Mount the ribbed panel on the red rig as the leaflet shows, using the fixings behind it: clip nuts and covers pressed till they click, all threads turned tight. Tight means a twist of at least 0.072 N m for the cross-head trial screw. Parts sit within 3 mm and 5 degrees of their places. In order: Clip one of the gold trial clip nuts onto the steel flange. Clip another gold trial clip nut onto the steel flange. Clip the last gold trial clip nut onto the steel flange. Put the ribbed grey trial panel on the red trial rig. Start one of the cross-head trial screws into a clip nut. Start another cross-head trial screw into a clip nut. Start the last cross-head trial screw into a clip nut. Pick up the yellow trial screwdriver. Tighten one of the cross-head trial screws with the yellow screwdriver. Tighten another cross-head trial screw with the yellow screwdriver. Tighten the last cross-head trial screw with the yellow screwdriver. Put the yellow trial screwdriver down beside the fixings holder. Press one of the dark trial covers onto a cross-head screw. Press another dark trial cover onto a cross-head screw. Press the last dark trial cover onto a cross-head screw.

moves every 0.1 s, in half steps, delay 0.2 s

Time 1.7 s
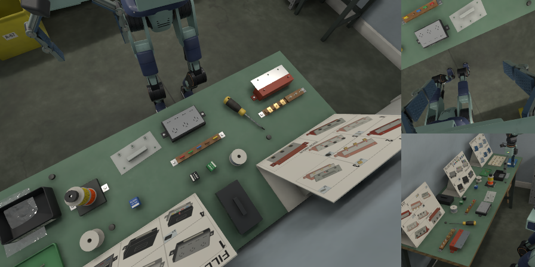C570 R438591331500600500408500461138e453489412

hold
B503497503
B512491511
B522483522
B531477530
B535474533
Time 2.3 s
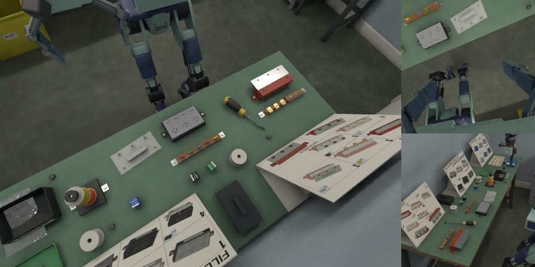C570 R440591327500600500409500459138e453489409

B534474532
B528478527
B518486518
B507495508
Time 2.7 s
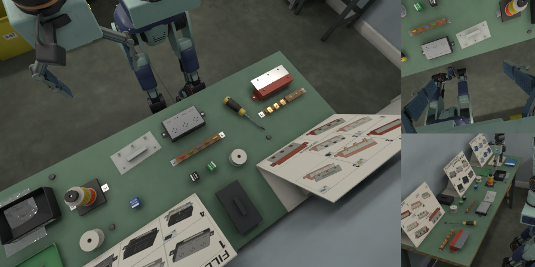C570 R447591307500600501413500450138e452489391

hold
hold
hold
hold
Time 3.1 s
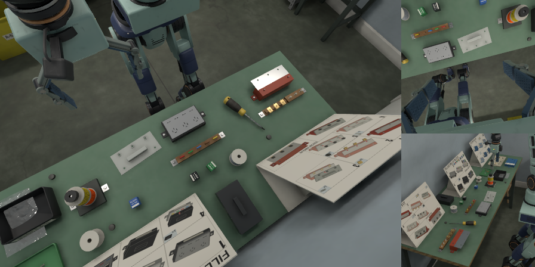C570 R450591303500600501414500448138e452489385

hold
R528510511500500500460
R557522522500500500460
R578530531500500500460
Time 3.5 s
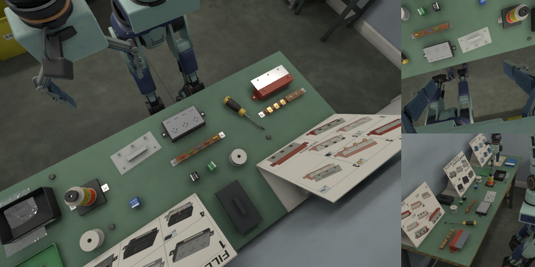C570 R449591304500600500414500448138e452489385

R588532534500500500460
R590534537500500500460
R593536537500500500460
R593534537499500498460
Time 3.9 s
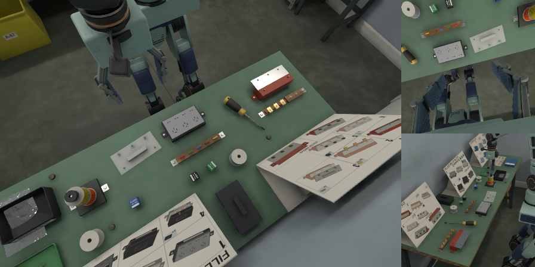C570 R468598311499600500414500449095e456488388

R592534536499500498460
R592534536502500499465
R592534536
R593536537
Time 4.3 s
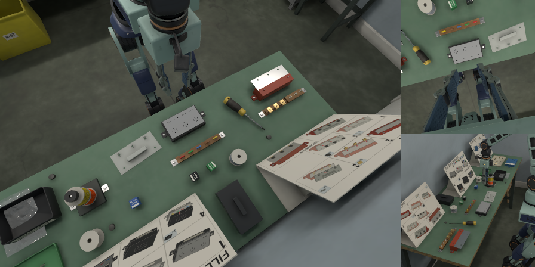C570 R486605318499600500414499449044e461488388

R594536539499500498500
R593534537
R592534536
R594536535
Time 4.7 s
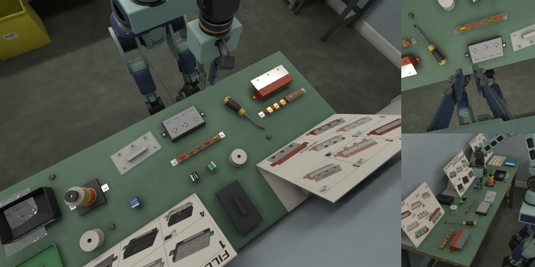C570 R509614327499600500414499449023e466490384

R592534536
R592534539e543522470
R593534537
R591534534
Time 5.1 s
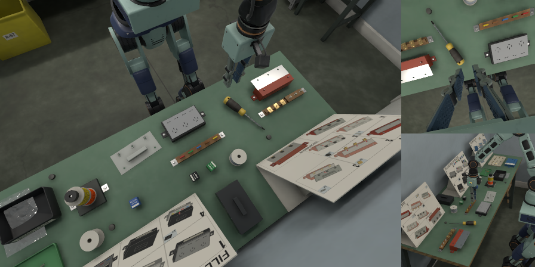C570 R529621335499600500414499449023e476494377

R592534536
R593536537
R593536537
R590534537
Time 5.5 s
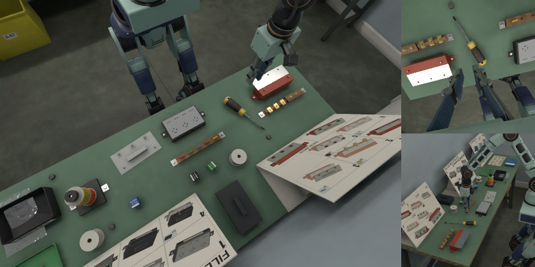C570 R550629343499600500414499449023e488501372

R590536537
R585548534
R574560529
R554566522
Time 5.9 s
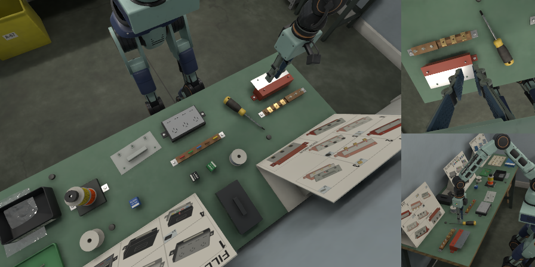C570 R568636350499600500414499449023e504510370

R535564514
R516538505
R503512500
R499500498
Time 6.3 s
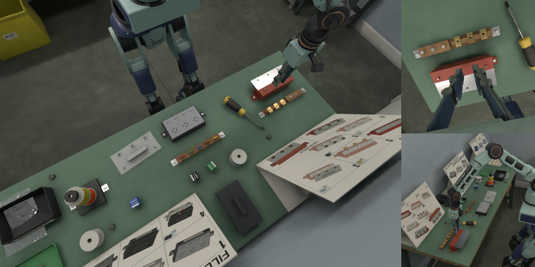C570 R580651355499600500414499449023e517521370

hold
R502502496
R514510482
R528522467
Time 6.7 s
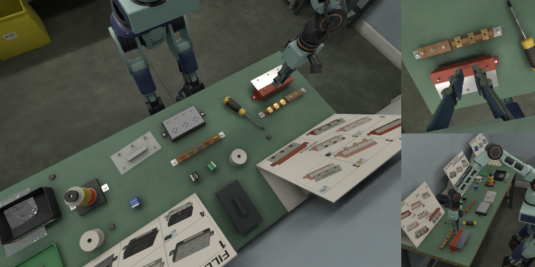C570 R581652355500600500414500449023e517522369

R536534458
R536542461
R522546476e517550480
R508546491
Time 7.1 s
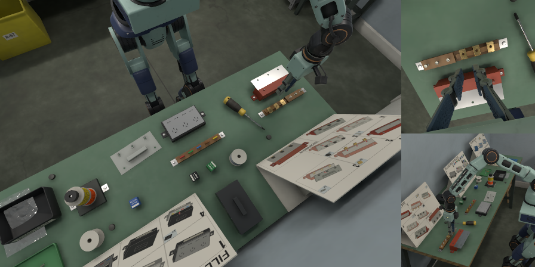C570 R586656348499600500414499449023e521530366

R502538499
R500526500
R500512500
hold
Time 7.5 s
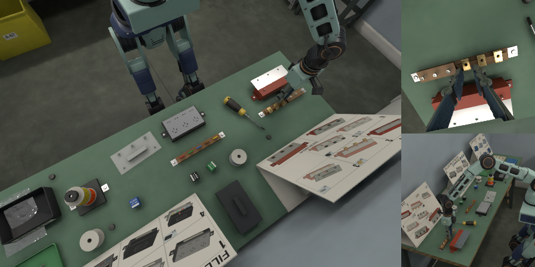C570 R589666345499600500414499449023e524539363

R498504501500498500500
R498504501500498500490
R498504501500500500490
R500504500501500502490
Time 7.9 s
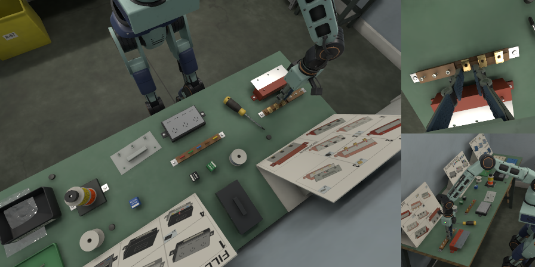C570 R589667345500600500414500448023e525539363

R500504500501500502483
hold
hold
R500498500
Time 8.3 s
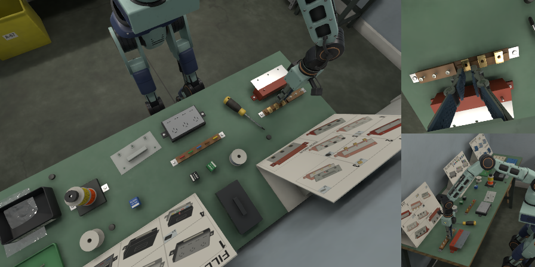C570 R589667345500600500414499448015e525539363

R498474501
R499446508
R494442535
R489456566500500500500
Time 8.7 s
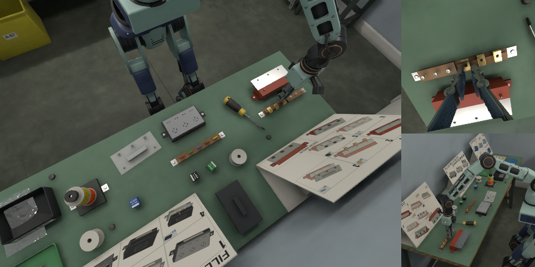C570 R588663345499600500414499448015e524538363

R486478585
R484492595
R483500598
R485500599
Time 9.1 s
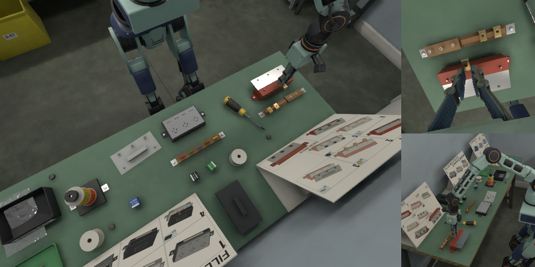C570 R586655360500600499414500448015e522527371

R484500595
R483504590
R491520562
R499536528
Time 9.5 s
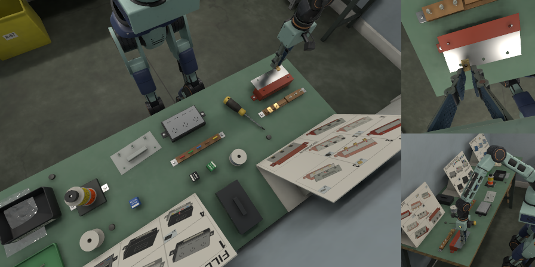C570 R583655382500600499414500448015e523521382

R500528507e511518492
hold
hold
hold
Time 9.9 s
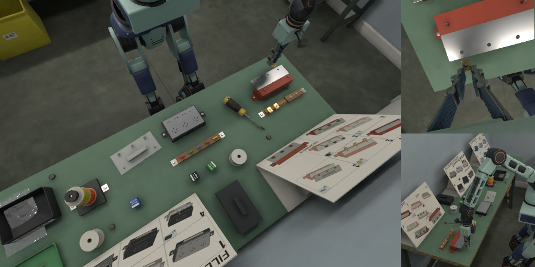C570 R582661388499600500414499448015e526522385

hold
R505500496
R508500491
R508500487
R508500484
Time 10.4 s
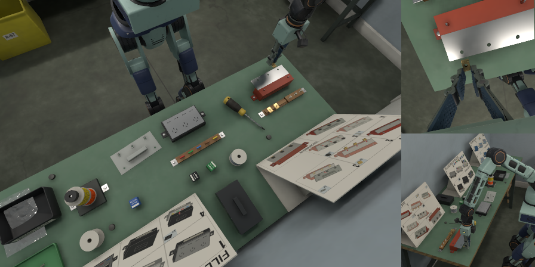C570 R582660388500600500414500448015e526523385

R510500483
R510500483500500500510
R506500491500500500506
hold
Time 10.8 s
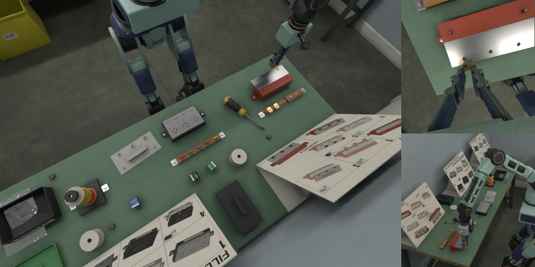C570 R584660384500600500414499448015e527524383

hold
R501502502
R496506511
R489512518
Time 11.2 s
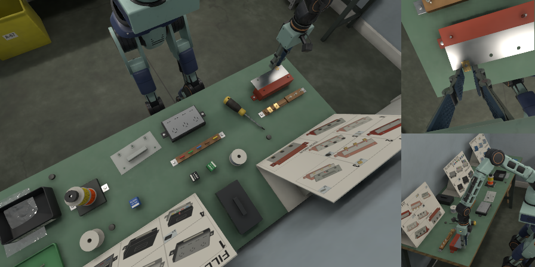C570 R585660383499600500414499448021e527525382

R491508514
hold
hold
R500500500500500500479
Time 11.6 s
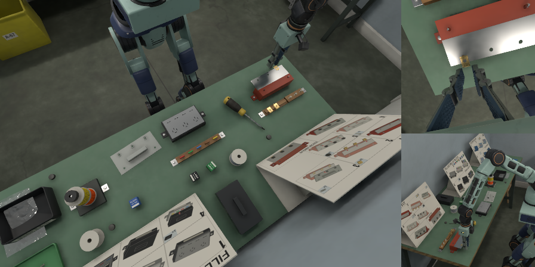C570 R583662386500600500414499448021e527524384

hold
hold
hold
hold
hold
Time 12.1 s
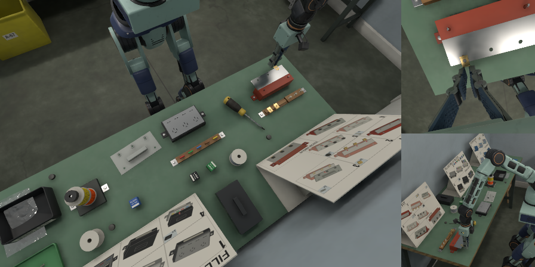C570 R583662386500600500414499448009e527524384

R502500499
R504500492
R508500484
R510500483
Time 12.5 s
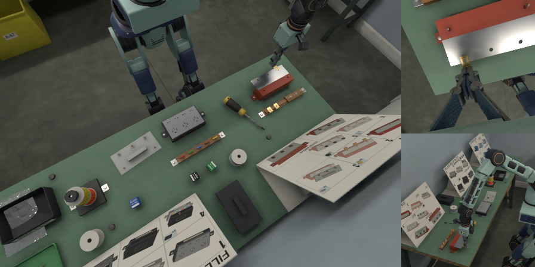C570 R583662386500600500414499448000e527524384

R509500486
R511500482
R515500476
hold
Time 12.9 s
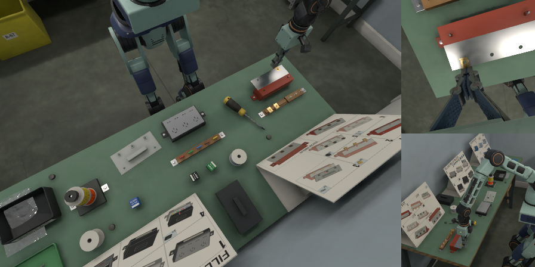C570 R584662384499600500415499448000e528526382

R513500480
R504496495
R496488505498502497517
R493466488
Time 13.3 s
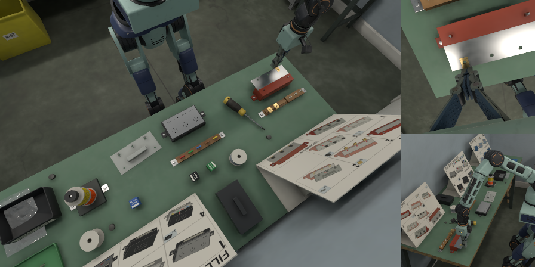C570 R585662383498600501415499448000e528526381

R494454459
R496468425
R495490404
R492500393
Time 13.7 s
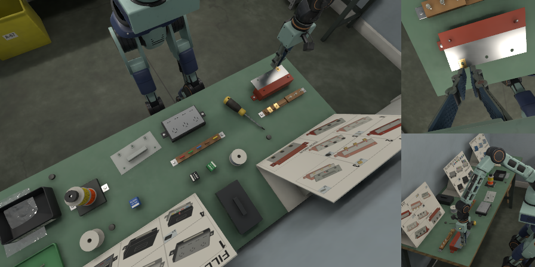C570 R584656380499600500414500449018e524522381

R494502392
R493504395
R494510399e484530449
R494532429e494536459
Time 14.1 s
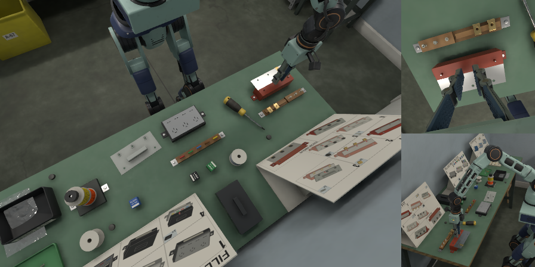C570 R582655357499600501414500449023e520525370

R498552464
R502540489
hold
hold
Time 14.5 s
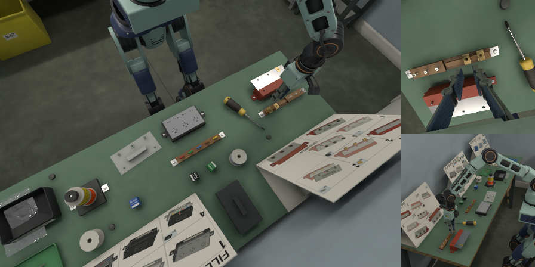C570 R581661342499600501414500449023e519533361

hold
hold
R500508500
R499516498
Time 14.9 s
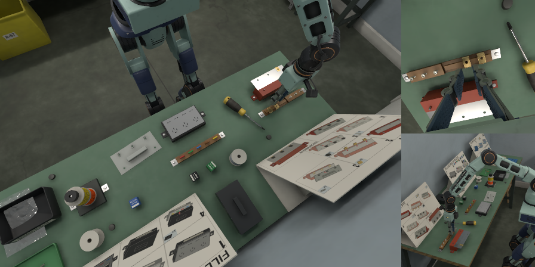C570 R581663341499600501414500449023e519534361

R499520498500498500500
R499518498
R500512500
R502504499
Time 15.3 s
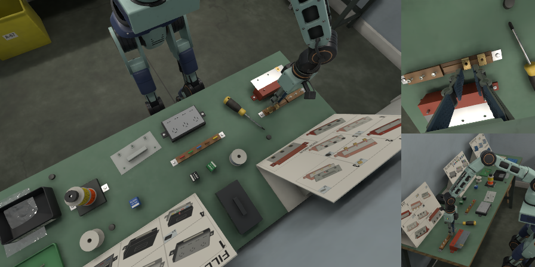C570 R581666341499600500414500448023e520536360

hold
R502502499500500500490
R502502499499500498490
R500502500500500500480
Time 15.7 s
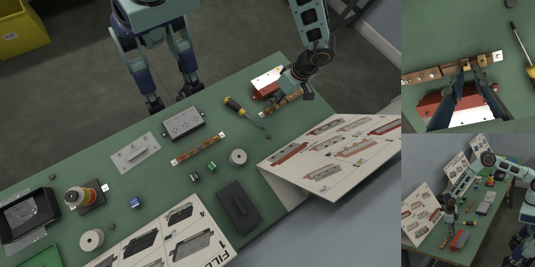C570 R581667341499600500415500448023e520536360

hold
hold
hold
R500496500
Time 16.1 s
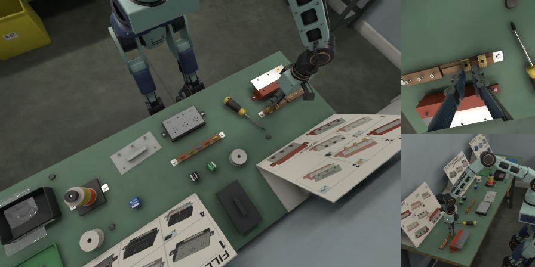C570 R581667341499600500415500448015e520536360

R500472500
R499448506
R491444532
R483458560
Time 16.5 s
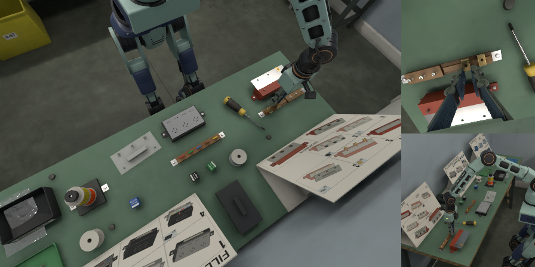C570 R581663341500600500415500448015e520535360

R478476581
R475492589
R473500593
R473500593
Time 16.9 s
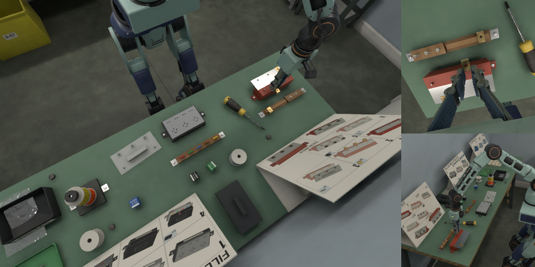C570 R578655352500600500415500448015e517524367

R473502593e501474542
R475506586e503480538
R486520558500502500500e514498525
R496534525e520516507
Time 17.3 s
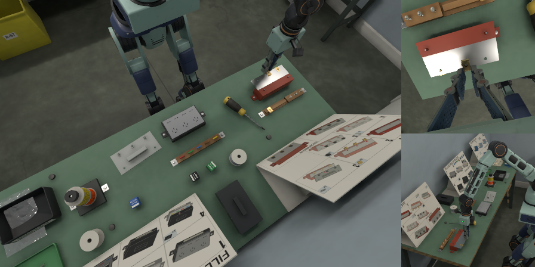C570 R572655373500600500415500448015e517517377

R498528507e514516499
hold
hold
hold
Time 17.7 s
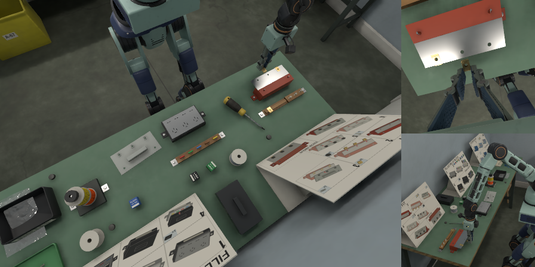C570 R570660381499600500414499449015e521518381

R504500495
R507500490
R508500487
R509500486
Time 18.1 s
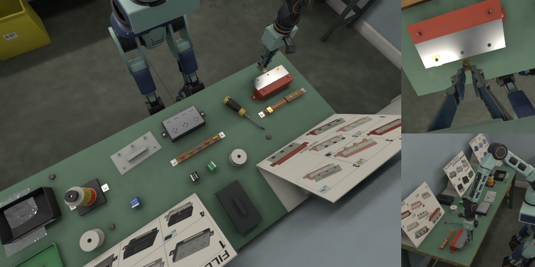C570 R570660381500600500414500449015e520518381

R511500484
R508500484500500500510
R506500491500500500506
R502500496
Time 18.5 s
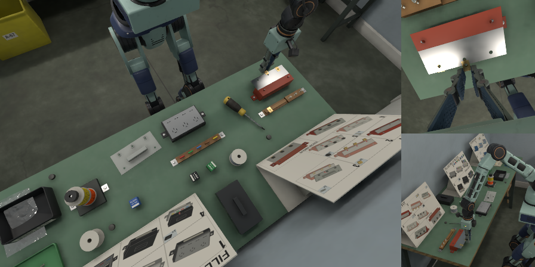C570 R573660377499600500414500449015e521519379

hold
R498502501
R494506509
R489510518
R491508514
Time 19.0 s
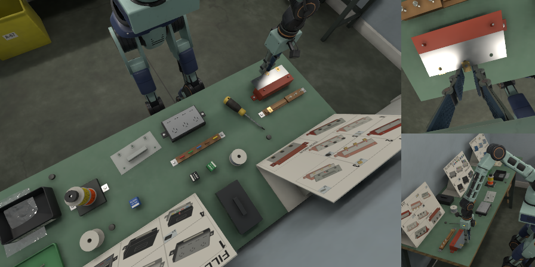C570 R573660376499600500414500449021e521520378

hold
hold
R501500502500500500479
hold
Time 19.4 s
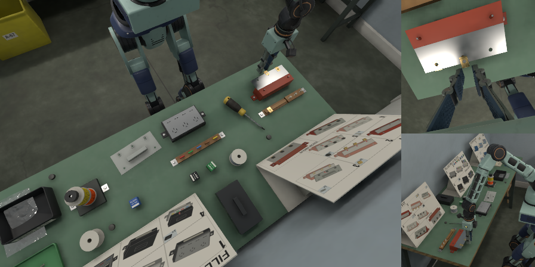C570 R571662379500600500414499449021e521520380

hold
hold
hold
hold
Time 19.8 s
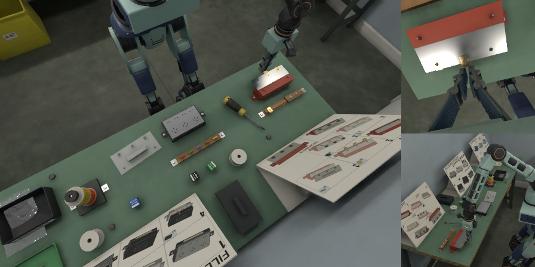C570 R571662379500600500414499449000e522520380

R502500499
R504500492
R508500487
R510500483
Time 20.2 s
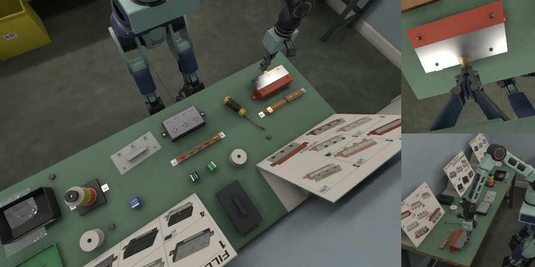C570 R572662379500600500414500449000e522520380

R510500483
R511500482
R513500478
R515500476
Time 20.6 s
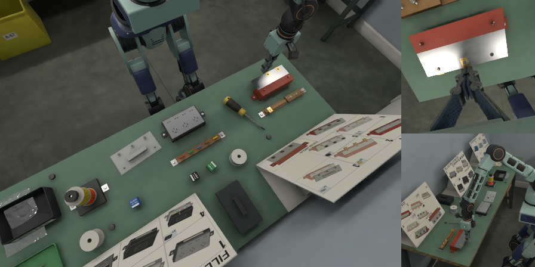C570 R573662377499600500414499448000e522521378

R511500482498500497500
R504496495
R496488505496500495517
R496468491
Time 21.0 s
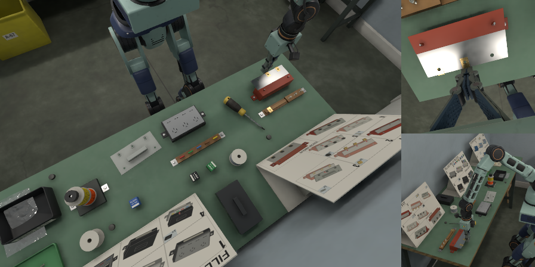C570 R573662376498600502414499448000e522522377

R496454465
R503466428
R505490406
R504502399
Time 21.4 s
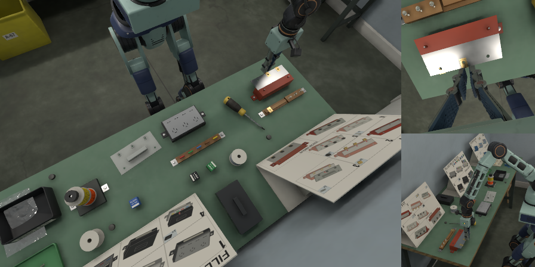C570 R572656373500600500414500448015e518517377

R504502399
R504502399
R502510403
R502534433
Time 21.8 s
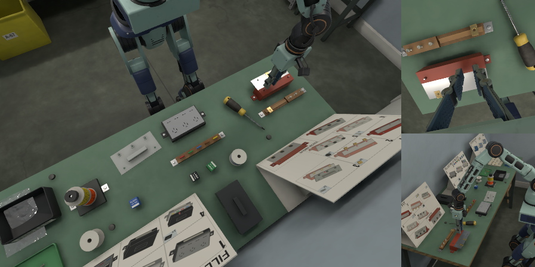C570 R573655352500600501414500448023e514521367

R502552466e511542474
R502536489e509526488
R502512499e504506499
Re501498502
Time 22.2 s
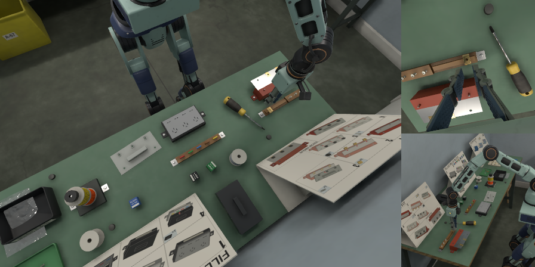C570 R574661337500600501414500448023e514530358

hold
hold
R499506498
R499516498
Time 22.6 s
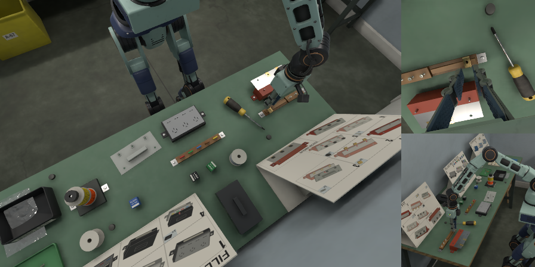C570 R574663337500600500414500448023e515531358

R499520498498500501500
R500518500
R500512500
hold
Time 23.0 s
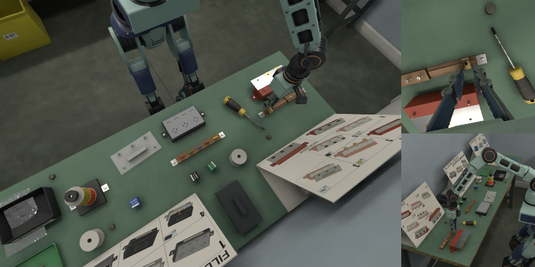C570 R574665337500600500414500448023e516533358

R499502498500500500477
hold
hold
hold
